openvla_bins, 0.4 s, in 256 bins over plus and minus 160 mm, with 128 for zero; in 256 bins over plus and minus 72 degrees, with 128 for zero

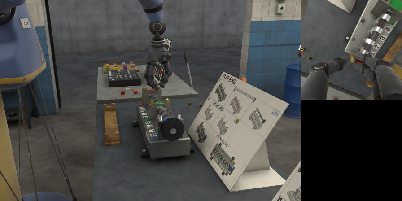R 37 -75 1276, 3 95 32, -84 19 -51, 18, tips 0 -21 176, 15 20 178, -15 20 178. Base. Camera 513, -2 -95 -31

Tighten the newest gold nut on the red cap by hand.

127 128 130 127 68 108 17 128 131 128 128 124 128 128 124 128 128 128 128
